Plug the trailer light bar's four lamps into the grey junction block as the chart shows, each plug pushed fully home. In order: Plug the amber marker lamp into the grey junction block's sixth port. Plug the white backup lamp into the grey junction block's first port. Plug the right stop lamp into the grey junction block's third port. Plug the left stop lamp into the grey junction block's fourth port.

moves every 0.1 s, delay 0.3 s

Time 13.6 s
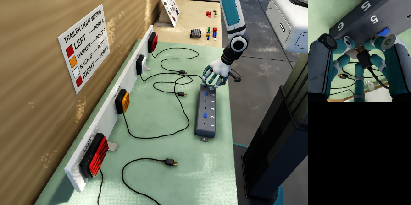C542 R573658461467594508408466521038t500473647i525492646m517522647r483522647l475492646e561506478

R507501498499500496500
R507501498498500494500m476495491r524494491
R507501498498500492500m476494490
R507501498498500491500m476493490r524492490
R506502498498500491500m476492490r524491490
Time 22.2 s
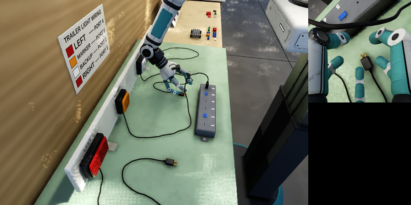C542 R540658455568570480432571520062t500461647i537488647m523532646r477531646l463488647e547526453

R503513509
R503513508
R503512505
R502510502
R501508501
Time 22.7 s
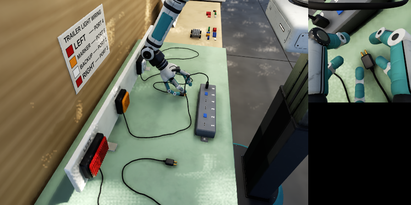C542 R540663458568570480432571520062t500461647i537488647m523532646r477531646l463488647e548530455

R501507500t500503500i498501500m499499500r501499500l502501500
R501504500t500506500i495502500m497496500r503496500l505502500
R501502500t500509499i492503500m495493500r505493500l508503500
R501502500t500506500i490503500m494492500r506492500l510503500
Rt500506500i495502500m497496500r503496500l505502500
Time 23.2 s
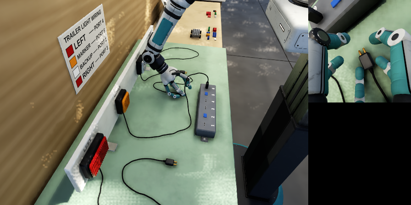C542 R541668459568570480432571520060t500462647i536488647m523531646r478531646l463488647e549536456

R501501501t500504500i495501500m500501500r500501500l505502500
R501501501t500503499i496501498m496496498r504496498l504501498
Rt500507496i488504494m491489494r509489494l512504494
R501501500t500512493i482506490m486483490r513483490l518506490
Rt500511494i484505491m486485490r513485490l516505491
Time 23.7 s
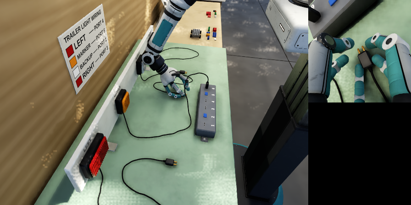C542 R541669459568571480432571520044t500472647i527491647m519524647r481525646l473491647e549537456

Ri491503495l509503495
R501498501t500502499i495502497m488494494r512494494l505502497
R501496501t500499501i496502498m489496495r511496495l504502498
R501494500t500497502i497501499m490497496r510497496l502501499
R501493500t500497502i499501500m491498497r510498497l501501500
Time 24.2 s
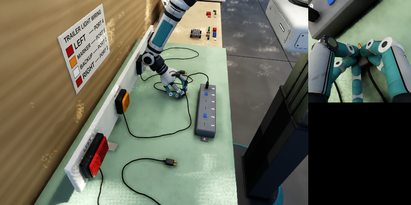C542 R541670459568571480432571520023t500485640i514495640m517513642r482513642l486495640e549538455

R502493500t500497502i500501500m491499498r509499498l500501500
R501492501t500491505i514496507m499510505r501510505l486496507
R501494501i516495508m499511505r501511505l484495508
Ri512496506m500510504r500510504l488496506
Ri503499501m497507501r504506501l497499501
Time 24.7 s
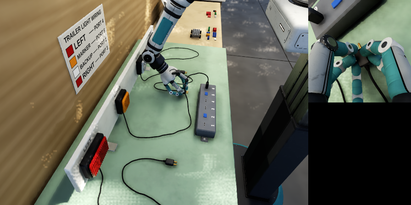C542 R541667459568571480432571520026t500481642i514495641m518514643r482514643l485496640e549535456

Ri498500499m496504500l502500499
Rm495501500r505501500
Rm495499499
Rm495497499r505498499
Rm494496498r506497498
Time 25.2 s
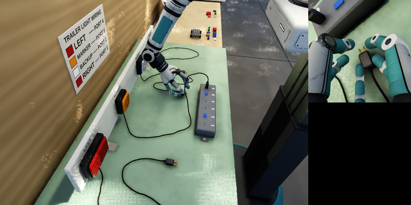C542 R541666459568571480432571520045t500473646i526491647m518527649r482526648l473491647e548534456

Rr506496497
R501499500m494496497r507495497
R500495502500499501500m493496497r507495497
R498485506501500504500m493496497
R496474509501500506500m492496497r507496497
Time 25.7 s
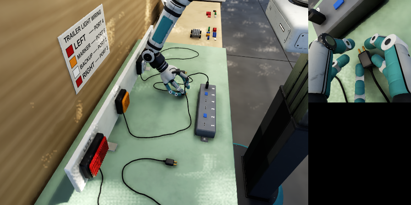C542 R541666459568571480432571520042t500473646i526491647m518525648r482525648l474491646e548534456

R495463510502500508500r508496497
R496454509502500510500m492497497
R499447506502500511500m492497497r509497497
R503446499502500511500m491497497
R505447490502500511500m491498497
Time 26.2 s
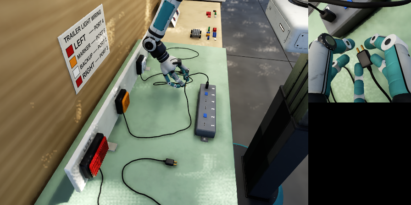C542 R538653463560578483425563521039t500473646i526491647m518522647r482522647l474491646e549520457

R508454478503499511500m490498497r510498497
R512468463503498512500
R514483452503499511500
R514493448503499510500m490499497
R514498447503499509500m489499497r511498496
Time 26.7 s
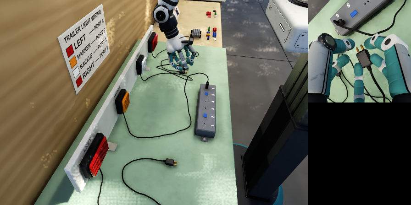C542 R540627457542590487413543523038t500473646i526491647m518521647r482521647l474491646e558483453

R515500448502499509500
R515501448501499510500r512498496
R515502448501499510500m488499497r512499497
R515505449501500511500
R517512452502500513500
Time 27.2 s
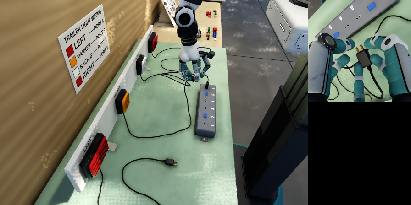C542 R546625431526596494406527523038t500473646i526491647m518521646r483521646l474491646e565469433

R517519460503499514500m487499497r513499496
R515525470503499515500
R513530480503500515500
R512533489504500515500m486499496r513499496
R511533492504500516500r514499496
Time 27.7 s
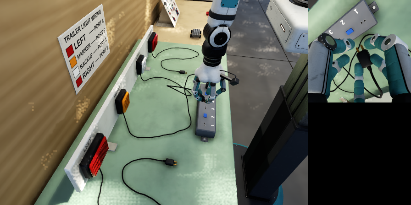C542 R554632403501600499402501522038t500473646i526491647m518522647r483522647l474491646e568467410

R512532494503500515500
R510529496502500512500m486498496
R508523497502500509500m485498495
R506515499501500507500r515499496
hold
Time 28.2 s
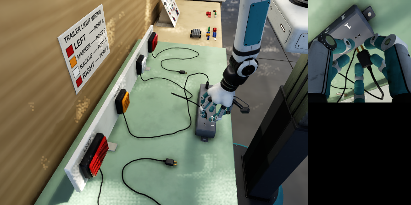C542 R559649397474596507406473521039t500473646i526491647m517522647r483522647l474491646e565486388

hold
Rm484499495r516498496
hold
hold
Rm484498495r517498495
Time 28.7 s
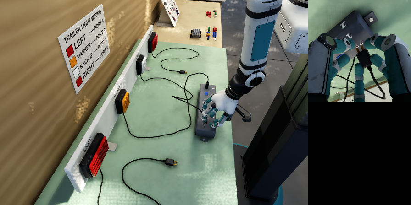C542 R561655396466594508408466521039t500473646i526491647m517522647r483522647l474491646e566496380

Rr517498494
R500500500
R498502501501500500500r518497494
R497503502m483498494
R496503502501500500500
R497504502502500499500r518498494
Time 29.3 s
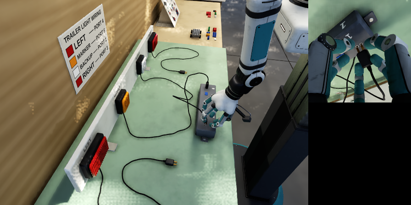C542 R561655396467594508408466521039t500473646i526491647m517522647r483522647l474491646e565496380

R499504501
R501503501m482498494r519497493
R502502501
R503502501
R504502500m482497494
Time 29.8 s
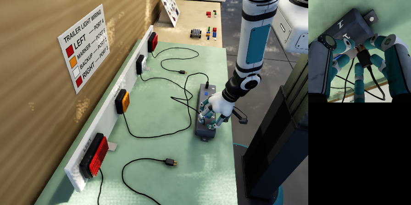C542 R559657397468594510408466520039t500473646i526491647m517522647r483522647l474491646e564498380

R506501499499500499500r520497493
R506501499499500497500m482496494r521496493
R506501500499500496500r521494492
R506501500499500494500m483494493r522493492
R507501500499500493500
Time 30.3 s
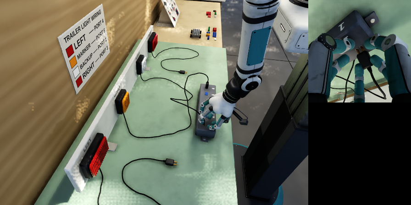C542 R560658396467594510408466520041t500473646i526491647m516524647r482524647l474491646e565499379

R506501500498500492500m482493493r522492491
R506501500498500491500m482493493r522492491
Rr522492491
R502501501499500497500m481493493r522492491
R502500500r522492491
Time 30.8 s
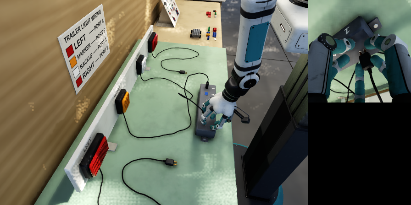C542 R562658396477597508405475521040t500473646i526491647m517524647r483524647l474491646e564497382

hold
Rm480493492
hold
hold
R501502501r523491490
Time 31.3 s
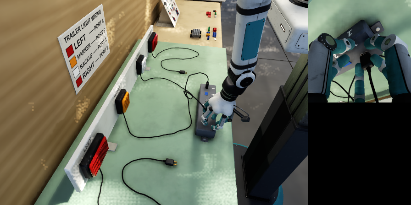C542 R563658396482598507404481521039t500473646i526491647m517522647r483523647l474491646e563496384

R501503501m479493491
R502504501499499498500
R502505500
R501505500499500498500
R501506500r524493490
R501507501500500498500m479495492
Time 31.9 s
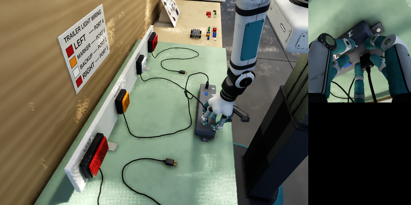C542 R563659396483598507404481521037t500473646i526491647m517521646r483521647l474491646e562496384

R501506501500500498500
R502506500r525494490
R502504500499499498500m479496493
R502502501r526495490
R502500501
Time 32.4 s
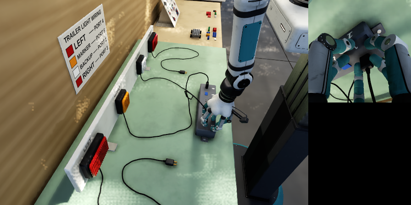C542 R563660396484598507404483522037t500473646i526491647m516520646r483520646l474491646e562498385

R502498500m478496493
R502497500m478496493r526495490
Rm478496493
Rm478496492r527495489
R501498500500500500500
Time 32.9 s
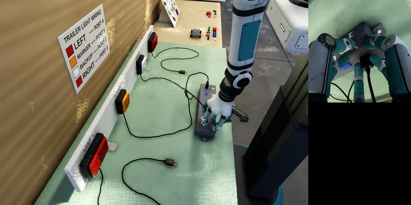C542 R563660396485599506404484521037t500473646i526491647m516521647r483521647l474491646e561497385

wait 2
Rr527495488
R501499500m477496491r528495488
R501501500
R502502500t500497500i503500500m479499491r526497489l498499500
R503502500
R504502500m479500491r526498489
Rt500496500i503499500m481502492r524500489l496499500
